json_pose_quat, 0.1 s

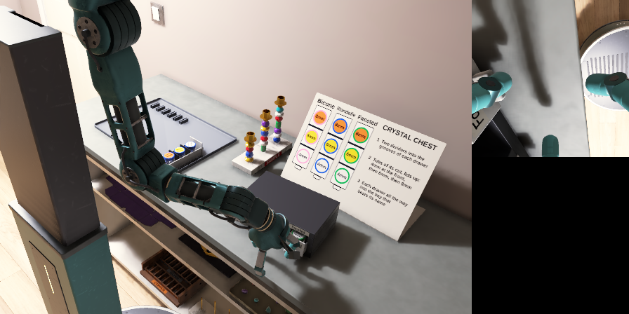R 239 -343 886, 19 6 -98, -73 68 -10, 81, tips 0 -50 152, 40 23 152, -44 25 152. Base. Camera -410 -763 1728, 63 53 -57, 66 -75 3
{"arm": {"position": [0.239, -0.343, 0.886], "rotation": [0.099, -0.400, 0.911, -0.009], "gripper": 0.081, "thumb": [0.000, -0.050, 0.152], "index": [0.040, 0.023, 0.152], "middle": [-0.044, 0.025, 0.152]}, "base": [0.000, 0.000, 0.000]}

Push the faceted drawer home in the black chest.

{"arm": {"position": [0.255, -0.341, 0.886], "rotation": [0.101, -0.399, 0.911, -0.010], "thumb": [0.000, -0.051, 0.152]}}
